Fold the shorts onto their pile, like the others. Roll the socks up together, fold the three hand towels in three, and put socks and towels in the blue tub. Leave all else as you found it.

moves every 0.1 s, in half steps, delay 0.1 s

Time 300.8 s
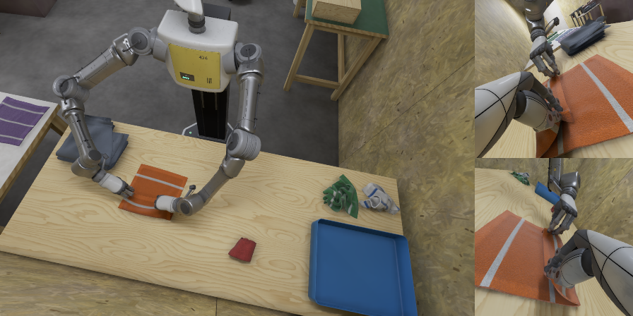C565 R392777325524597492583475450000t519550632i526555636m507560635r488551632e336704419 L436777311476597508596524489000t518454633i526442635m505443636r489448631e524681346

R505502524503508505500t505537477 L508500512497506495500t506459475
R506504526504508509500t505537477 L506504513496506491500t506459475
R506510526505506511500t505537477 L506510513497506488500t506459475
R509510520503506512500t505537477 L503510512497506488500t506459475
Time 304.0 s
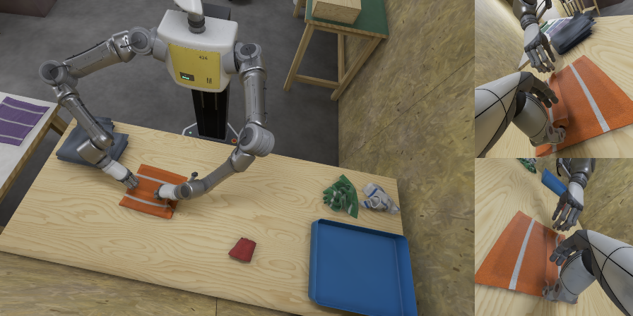C565 R393769338508599487585487449050t513518634i524583635m506584635r488585631e328692428 L442770321486599495598513486050t513482634i525416635m506416635r489415631e537670345

R522488552485494505500 L523486562485494505500
R520490548487494506500 L521488559485496505500
R519492540489496505500 L518492547488496503500
R514492529492498502500 L514494535492498502500
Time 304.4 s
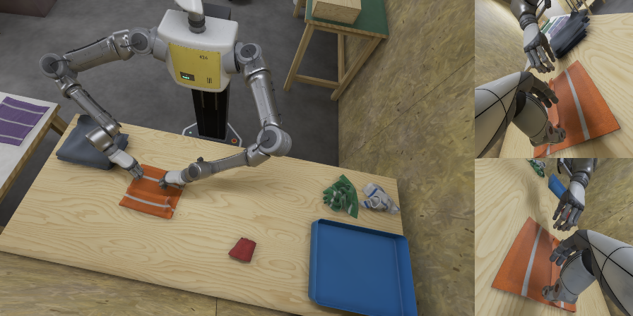C565 R397767348503597476588486454050t513518634i524583635m506584635r488585631e325692438 L447766333483597482598515489050t513482634i525416635m506416635r489415631e554676348

R508496516496498500500 L509496518
hold
hold
hold
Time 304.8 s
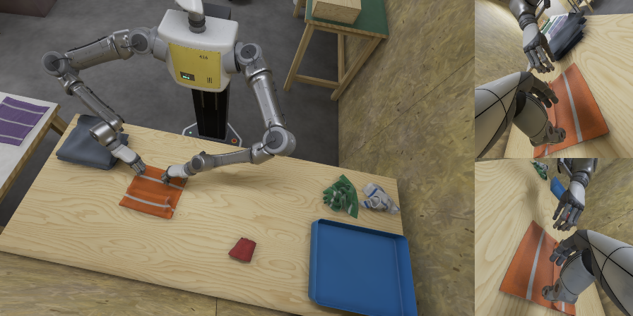C565 R399766352503596472588485456050t513518634i524583635m506584635r488585631e324694442 L448766337483596478598515489050t513482634i525416635m506416635r489415631e558679349

R507504510497500504500t500502500i500499500m500498500r500499500 L503506512496498502500t500499500i500502500m500501500r500502500
R511510519494500505500t500504500i500498500m500499500r500498500 L506512522492498502500t500497500
R516520525488500508500t501512498i500494499m500497499 L508520532487498500500t501485498i499508499m500504499
R516526530485502511500t500501500i500499500m500499500 L506526537482496500500t500499500i500501500m500502500
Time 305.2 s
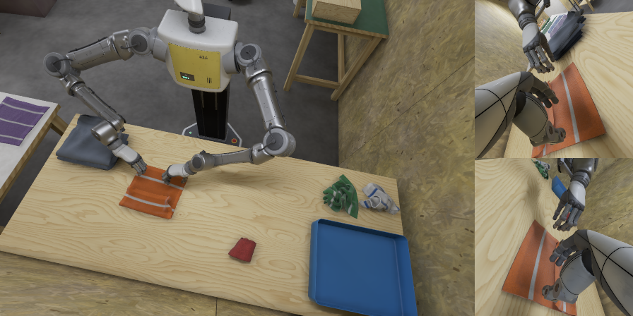C565 R400767353501596470589485456047t514520634i524583635m506583635r488584631e324696444 L448767339483595476598515490048t513481634i525418635m506416635r489417631e559682350

R516534534482502513500t500497500 L505534539478496499500t500491499i500505499m500503500
R515536533480502514500t499494501 L506536537478496499500t499507501i500496501m500500501
R511538528485502509500 L506540531482496500500
R508540523490502507500 L505540524489498501500
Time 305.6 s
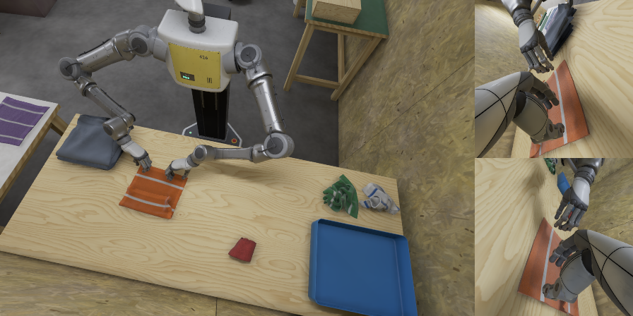C565 R402774359493591459589488457045t514521634i524581635m506582635r488583631e328711454 L449774346484591461599513490037t515474633i525422635m506419635r489417631e562696354

R504534514 L505534515494500501500i500499500
R504526509496500502500 L502526510496500500500
R503514505 L502514504
R502504504
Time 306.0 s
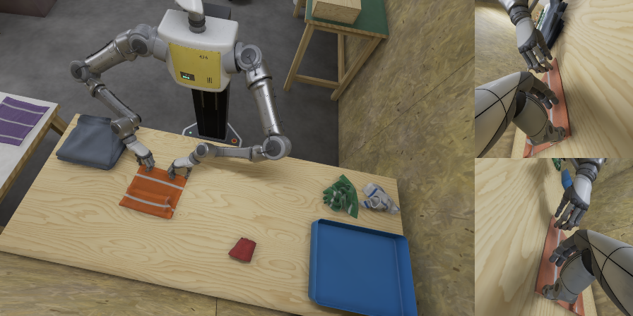C565 R403782362490588454589488457046t514520634i524581635m506582635r488583631e332720461 L450782349485588456599512491045t514480634i525418636m506419635r489417631e562706358

hold
hold
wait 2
R500498500 L502498499
hold
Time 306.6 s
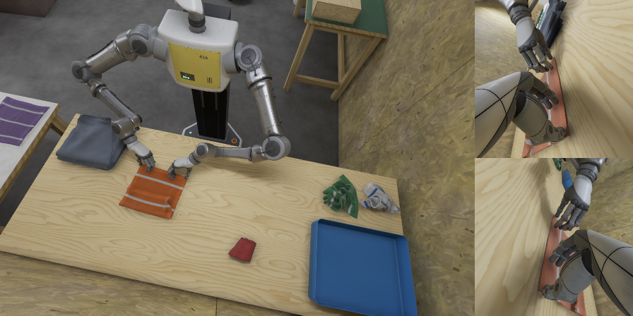C565 R403782362490588454589488457046t514520634i524581635m506582635r488583631e332720461 L450782349485588456599512491045t514480634i525418636m506419635r489417631e562706358

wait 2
R503500501
R502502499 L503500501
R502502499 L502502499
R502502499 L500502500
